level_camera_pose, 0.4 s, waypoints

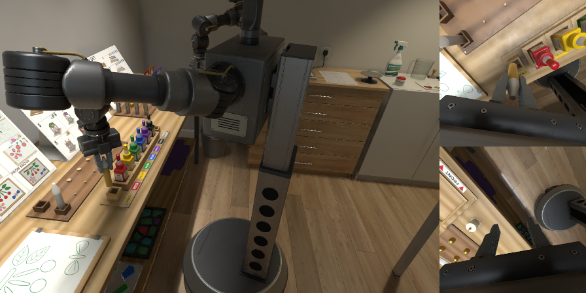R -87 494 1444, 0 100 0, 86 0 -51, 50. L -341 535 684, -1 100 0, 78 1 63, 20. Base. Camera 668, 3 54 84, 100 -5 0
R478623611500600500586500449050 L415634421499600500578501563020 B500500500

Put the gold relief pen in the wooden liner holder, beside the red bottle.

L417637422500600500578500563009
